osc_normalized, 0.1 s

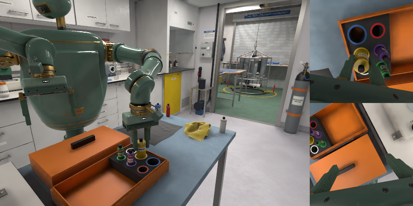R 428 -128 199, 33 0 -94, 0 -100 0, 110. L 565 104 83, 0 -1 -100, -16 -99 1, 31. Base. Camera 1013 -168 391, -77 57 -29, 59 80 0

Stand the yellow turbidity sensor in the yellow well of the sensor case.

[0.000, 0.000, 0.000, 0.000, 0.000, 0.000, -1.00, -0.001, 0.000, -0.030, 0.000, 0.000, 0.000, 0.52, 0.000, 0.000, 0.000]
